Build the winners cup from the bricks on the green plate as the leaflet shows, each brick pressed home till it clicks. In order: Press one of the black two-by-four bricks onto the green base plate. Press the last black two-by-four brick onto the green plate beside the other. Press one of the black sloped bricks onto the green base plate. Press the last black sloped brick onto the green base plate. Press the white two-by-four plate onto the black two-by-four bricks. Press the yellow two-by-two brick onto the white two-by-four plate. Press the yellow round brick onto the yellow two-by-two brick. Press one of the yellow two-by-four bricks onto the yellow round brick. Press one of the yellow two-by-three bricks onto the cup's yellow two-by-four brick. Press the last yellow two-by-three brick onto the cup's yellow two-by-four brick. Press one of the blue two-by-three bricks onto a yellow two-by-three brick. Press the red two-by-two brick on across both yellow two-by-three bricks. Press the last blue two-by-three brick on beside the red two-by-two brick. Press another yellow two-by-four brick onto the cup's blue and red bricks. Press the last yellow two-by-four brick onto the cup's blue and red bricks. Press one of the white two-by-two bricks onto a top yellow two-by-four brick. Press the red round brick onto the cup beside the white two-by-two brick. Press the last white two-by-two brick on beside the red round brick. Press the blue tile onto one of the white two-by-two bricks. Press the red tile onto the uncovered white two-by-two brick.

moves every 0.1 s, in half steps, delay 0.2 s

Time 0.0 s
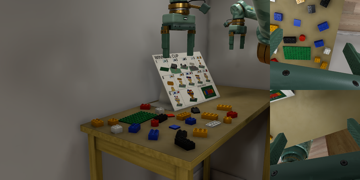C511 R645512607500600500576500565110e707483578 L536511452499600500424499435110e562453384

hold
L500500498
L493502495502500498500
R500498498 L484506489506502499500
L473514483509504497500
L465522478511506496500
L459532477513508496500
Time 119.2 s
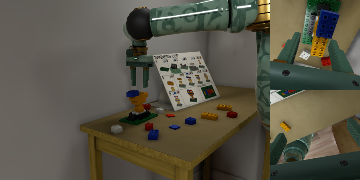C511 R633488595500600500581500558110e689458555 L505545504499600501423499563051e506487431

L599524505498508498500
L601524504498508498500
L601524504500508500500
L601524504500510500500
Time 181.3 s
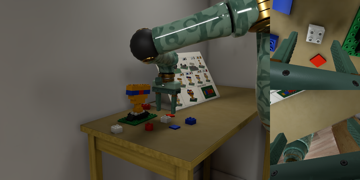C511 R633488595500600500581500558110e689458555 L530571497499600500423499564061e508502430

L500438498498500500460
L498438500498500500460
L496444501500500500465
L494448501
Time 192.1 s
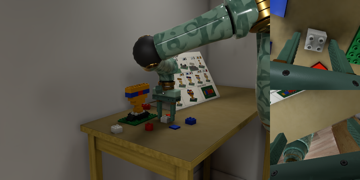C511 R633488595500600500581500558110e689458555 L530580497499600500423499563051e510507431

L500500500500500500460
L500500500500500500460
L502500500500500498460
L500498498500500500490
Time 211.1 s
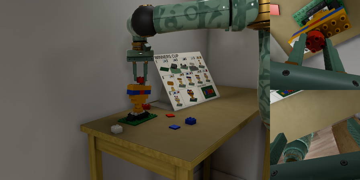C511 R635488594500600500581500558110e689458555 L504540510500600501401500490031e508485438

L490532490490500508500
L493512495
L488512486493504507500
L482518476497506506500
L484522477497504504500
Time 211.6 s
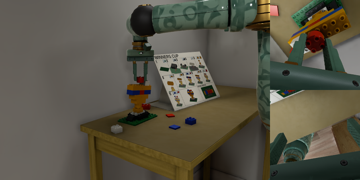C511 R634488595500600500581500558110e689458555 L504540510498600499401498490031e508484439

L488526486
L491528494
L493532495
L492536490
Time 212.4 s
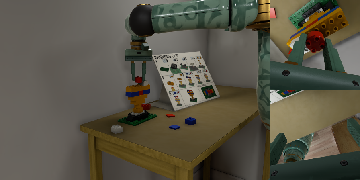C511 R634488595500600500581500558110e689457555 L502539508498600501400498492031e507485436

L486558485
L486558485
hold
hold
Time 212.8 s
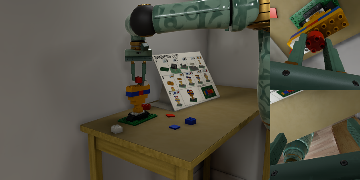C511 R635488594500600500581500558110e689458555 L503540508500600502400500492031e507485436

L492532490
L495512495490500508500
L496512497
L497518495
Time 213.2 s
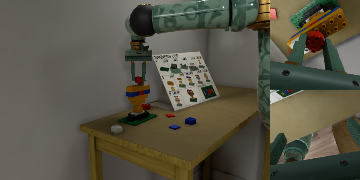C511 R634488595500600500581500558110e689458555 L503539508499600500400499492031e507485436

hold
hold
hold
L496522497498498502500
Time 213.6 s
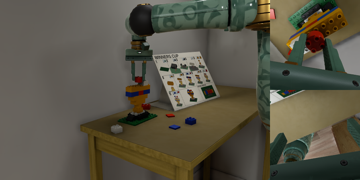C511 R634488595500600500581500558110e689457555 L502539508497600499400497492031e507484437

L496526497500496502500
L496532497
L497536495
L495540495
L491542492
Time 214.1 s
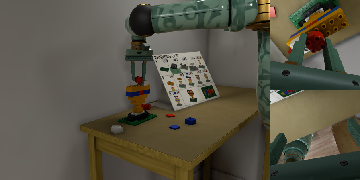C511 R634488594500600500581500558110e689457555 L503539508498600501400498491031e507485436

L490546490
L490550490
L488556490491500505500
L488560490489500504500
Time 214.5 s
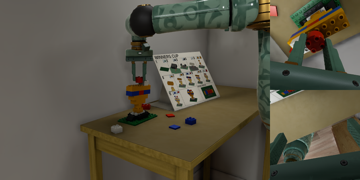C511 R634488594500600500581500558110e689458555 L503540509499600502400499491031e507485436

L486564487
L484566485
L491506503500500498500
hold
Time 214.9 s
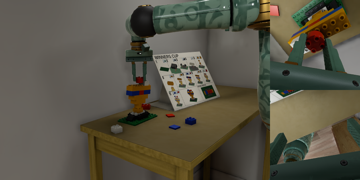C511 R635488594500600500581500558110e689458555 L504540509501600503400501491031e507486436

hold
hold
hold
hold
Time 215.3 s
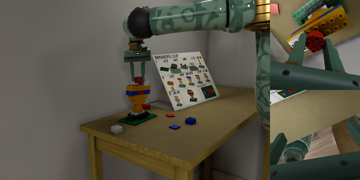C511 R633488595500600500581500558110e689458555 L502540510503600504400503491031e507485436

L500488500
L500470500
L509464497500500502500
L518474491
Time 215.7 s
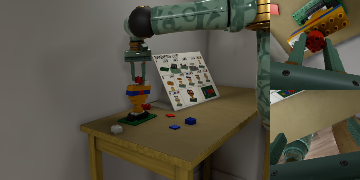C511 R633488595500600500581500558110e689458555 L502539510502600503400502491031e507485436

L532494481
L543512473
L552522471498500500500
L552526469
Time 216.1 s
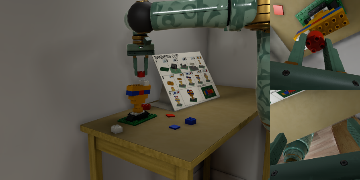C511 R633488595500600500581500558110e689457555 L506534508501600503400501491031e506482434

L547526474498500500500
L538526478
L534528482
L529532483498500500500
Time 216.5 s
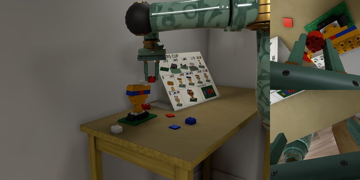C511 R633488595500600500581500558110e689457555 L517539502500600503400500491031e505484429

L527534482
L523534486
L520540487500500500500
L516544489
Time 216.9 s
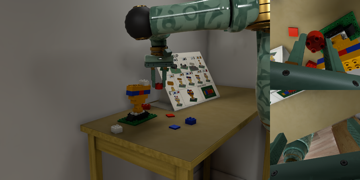C511 R633488595500600500581500558110e689457555 L524546498500600502400500491031e505487428

L516548491
L511550494500500502500
L509556495
L507560495
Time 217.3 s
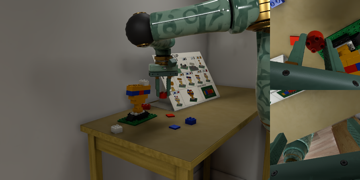C511 R633488595500600500581500558110e689458555 L528556496500600501400500491031e505492427

L505564495498500502500
L503564496
L500556498
L500544500
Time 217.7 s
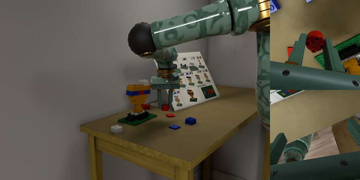C511 R633488595500600500581500558110e689458555 L529569495499600500400499491031e507499428

L500528500
L500516498
L500506498
hold
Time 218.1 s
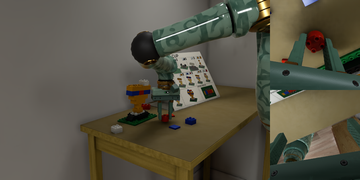C511 R633488595500600500581500558110e689458555 L529579495498600500400498491031e509504429

hold
L500502500
L500504500
L500506500
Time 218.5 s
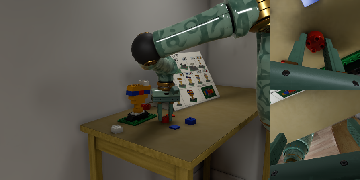C511 R633488595500600500581500558110e689458555 L529580495498600500400498491031e509505429

L500506498
L500500498
hold
hold
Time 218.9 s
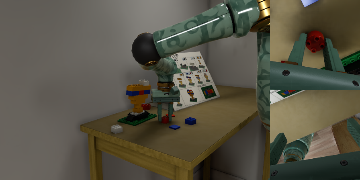C511 R634488595500600500581500558110e689458555 L529580495498600500400498491031e509505429

hold
hold
hold
L502500500500500500531
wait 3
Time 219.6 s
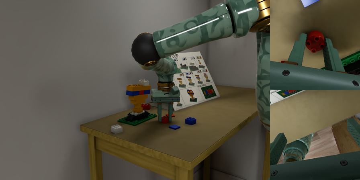C511 R633488595500600500581500558110e689458555 L529580495498600500400498491042e509505429

L500490500
L500476500
L502464500
L502460498500502498500
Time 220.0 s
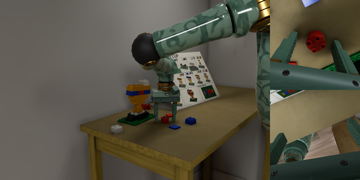C511 R633488595500600500581500558110e689458555 L529580495498600500400498491062e509504429

L500468498
L500484500
hold
hold
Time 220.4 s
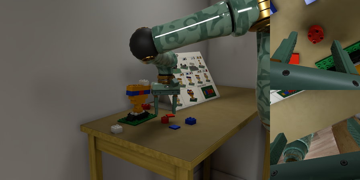C511 R633488595500600500581500558110e689458555 L529572495499600500400499491062e508501428

L502498498
hold
hold
L500484500500504500500
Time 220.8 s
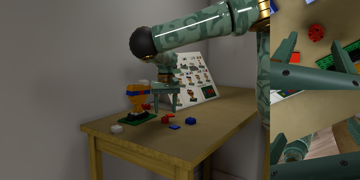C511 R633488595500600500581500558110e689458555 L529572495499600500400499491062e508500429

L500466500500508500500
L500448500500516500500
L500436500500522500460
L498436500500522500460
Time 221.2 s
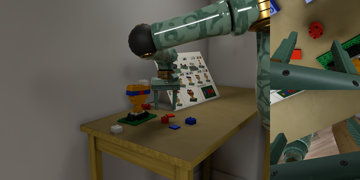C511 R633488595500600500581500558110e689458555 L529567495499600500400499496062e507499428

L496444499500520500460
L494448501500520500489
L491450503498518502500
L487452506498518502500
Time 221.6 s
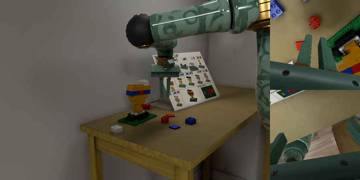C511 R633488595500600500581500558110e689458555 L529554495499600501401499512012e506492427

L484456507500516500500
L483462507500516500500
L479466506500516500500
L476470508500514500500
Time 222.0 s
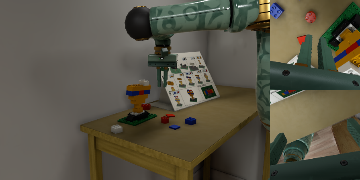C511 R633488595500600500581500558110e689458555 L526544497499600500403499525012e505487428

L472472509500514500500
L470478511500514500500
L465484514500516500500
L456488517500518500500
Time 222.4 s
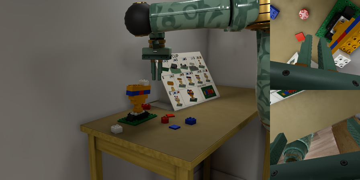C511 R633488595500600500581500558110e689458555 L520537499499600500407499536012e505484428

L450490518500520502500
L450494518500518502500
L452498518500518500500
L459506515500516500500
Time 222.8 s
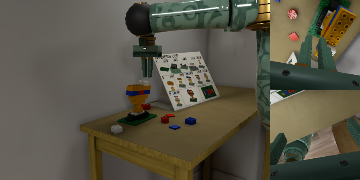C511 R633488595500600500581500558110e689458555 L510535502499600500413499549012e505484430

L467512513502514502500
L478518508502512502500
L487524504500510500500
L494522501500506500500
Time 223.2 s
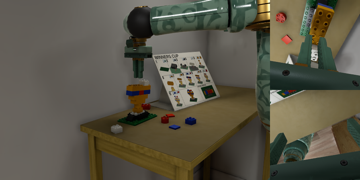C511 R633488595500600500581500558110e689458555 L502537506499600500419499559012e506486433

L498516500
hold
L502500500
L502498500
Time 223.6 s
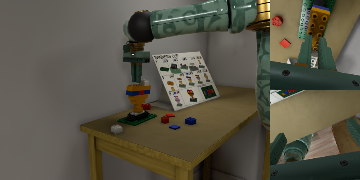C511 R633488595500600500581500558110e689458555 L500541506499600500422499562012e507489434

hold
hold
L500504498
L502508498
L502510498
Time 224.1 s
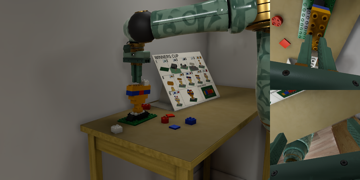C511 R633488595500600500581500558110e689458555 L500541506499600500421499562012e507489434

L500508498
L496504497
L495502495
L493504495
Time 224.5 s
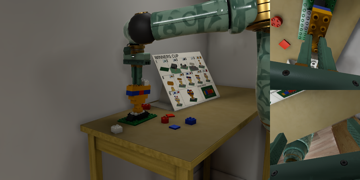C511 R633488595500600500581500558110e689458555 L501543506499600500421499562012e507490434

L493504495
L495504495
L497506495
L498508498
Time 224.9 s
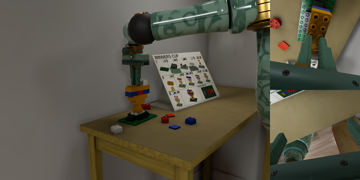C511 R633488595500600500581500558110e689458555 L499544505499600500421499562012e507490433

L500510498
L500512500
L500516500
L500500500500500500500
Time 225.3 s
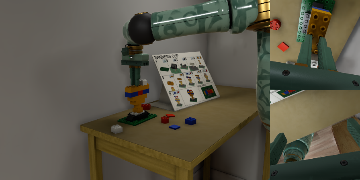C511 R634488595500600500581500558110e689458555 L499544504498600500421499562012e507490433

hold
hold
hold
hold
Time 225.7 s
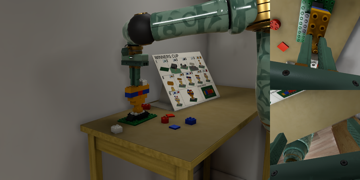C511 R633488595500600500581500558110e689458555 L499544505499600500422499562012e507490433

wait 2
L502496498500502498500
L502484498
L504470499
L511466496
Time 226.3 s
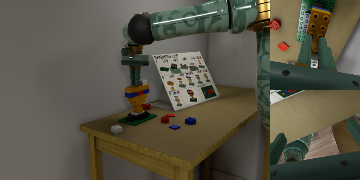C511 R633488595500600500581500558110e689458555 L499544505499600500422499562012e507490433

L519468493500500500539
L526476488
L533484487
L539492487
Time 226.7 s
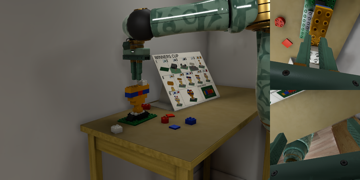C511 R633488595500600500581500558110e689458555 L501537504499600500422499563030e506487432

L546498484
L550504482
L550510482
L544514483
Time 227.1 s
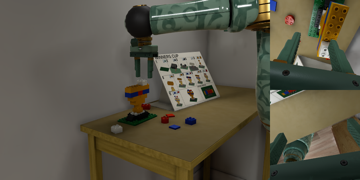C511 R633488595500600500581500558110e689458555 L509535501499600501422499563051e505485429

L539518487
L537524488
L532528489500502500500
L528532491
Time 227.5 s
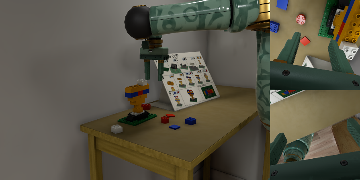C511 R633488595500600500581500558110e689458555 L519538498499600501422499563051e505486427

L526538490
L522544492
L517548493
L515552495
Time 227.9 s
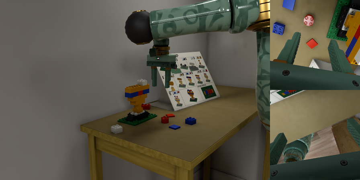C511 R633488595500600500581500558110e689458555 L525546496499600500423499563051e505490427

L511554496
L507560497
L504566499
L502560498
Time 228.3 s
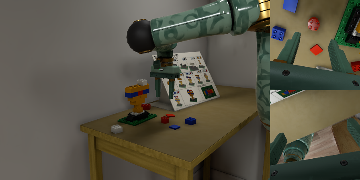C511 R633488595500600500581500558110e689458555 L529557495499600500423499563051e506497427

L500546498
L500530500
L502518500
L500506500500502500500
